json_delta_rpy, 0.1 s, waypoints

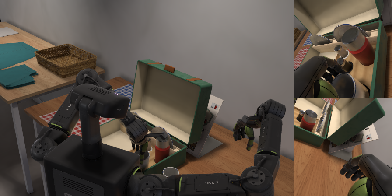R 441 -415 242, 0 1 -100, 65 76 1, 56, tips 15 11 124, 21 82 125, 4 82 126, -13 83 122, -28 84 109. L 322 -37 127, 1 3 -100, -94 -35 -2, 58, tips 15 -10 124, 22 -83 126, 4 -85 126, -12 -79 122, -27 -80 109. Base. Camera -748 -580 1021, 80 39 -46, 45 -89 1

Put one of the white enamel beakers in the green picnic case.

{"right": {"position": {"x": -0.4, "y": 0.0, "z": 0.2}, "rotation": {"roll": -0.1, "pitch": 0.1, "yaw": 0.8}, "thumb": {"thumb_x": -0.1, "thumb_y": -1.2, "thumb_z": 0.0}, "middle": {"middle_x": 0.0, "middle_y": 0.1, "middle_z": 0.0}, "ring": {"ring_x": 0.0, "ring_y": 0.2, "ring_z": 0.0}, "little": {"little_x": 0.1, "little_y": 0.0, "little_z": 0.0}}, "left": {"position": {"x": -0.9, "y": 1.8, "z": -4.0}, "rotation": {"roll": 0.1, "pitch": 0.0, "yaw": 0.0}, "grip": 0.46, "thumb": {"thumb_x": 0.1, "thumb_y": -22.0, "thumb_z": -3.0}, "index": {"index_x": -0.9, "index_y": 11.4, "index_z": -0.9}, "middle": {"middle_x": 0.9, "middle_y": 9.9, "middle_z": -1.3}, "ring": {"ring_x": -0.3, "ring_y": 1.3, "ring_z": -0.4}, "little": {"little_x": 0.0, "little_y": 0.1, "little_z": 0.0}}, "base": {"forward": -0.7, "left": -0.1, "turn_left": 0.0}}
